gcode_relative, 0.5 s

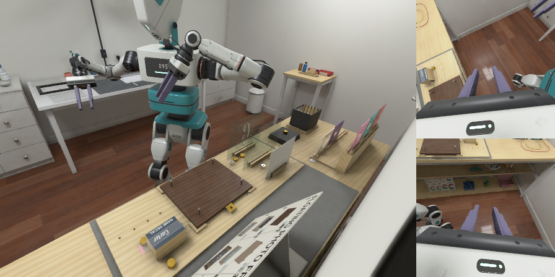R 333 -358 184, 54 46 -71, 64 -76 0, 40. L 373 91 312, 35 -45 -82, -79 -61 0, 41. Base. Camera 1102 496 626, -82 -22 -53, -27 96 3

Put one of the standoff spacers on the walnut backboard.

M100 (base) 92.5 6.4 7.6
